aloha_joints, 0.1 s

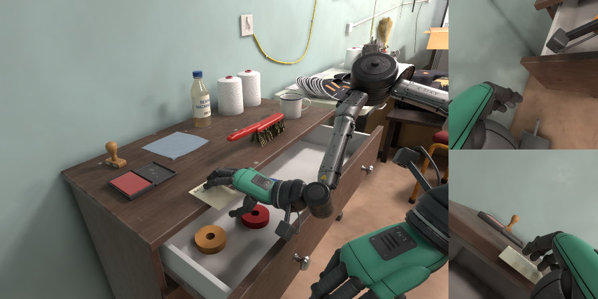R joints -39 125 38 117 8 -84 121, 665 -351 130, 58 -40 -71, 58 -40 71, 74, tips 16 10 124, 21 100 125, 4 100 126, -12 88 122, -27 92 108. L joints 94 10 -66 114 39 -115 80, 491 -70 160, 0 0 -100, -100 0 0, 96, tips 15 12 123, 21 -106 124, 4 -106 125, -13 -107 122, -28 -104 102. Torso joints 67. Camera 670 156 525, -3 -89 -46, -100 6 -6
[1.648, 0.169, -1.152, 1.995, 0.687, -2.015, 1.400, 1.00, 0.015, 0.012, 0.123, 0.021, -0.106, 0.124, 0.004, -0.106, 0.125, -0.013, -0.107, 0.122, -0.028, -0.104, 0.102, -0.673, 2.174, 0.668, 2.039, 0.144, -1.468, 2.116, 0.77, 0.016, 0.010, 0.124, 0.021, 0.100, 0.125, 0.004, 0.100, 0.126, -0.012, 0.088, 0.122, -0.027, 0.092, 0.108, 0.067]

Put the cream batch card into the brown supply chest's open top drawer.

[1.648, 0.169, -1.152, 1.994, 0.687, -2.014, 1.400, 1.00, 0.015, 0.012, 0.123, 0.021, -0.106, 0.124, 0.004, -0.106, 0.125, -0.013, -0.107, 0.122, -0.028, -0.104, 0.102, -0.648, 2.169, 0.678, 2.033, 0.164, -1.453, 2.088, 0.70, 0.016, 0.013, 0.124, 0.021, 0.096, 0.126, 0.004, 0.098, 0.125, -0.012, 0.092, 0.122, -0.027, 0.094, 0.107, 0.067]
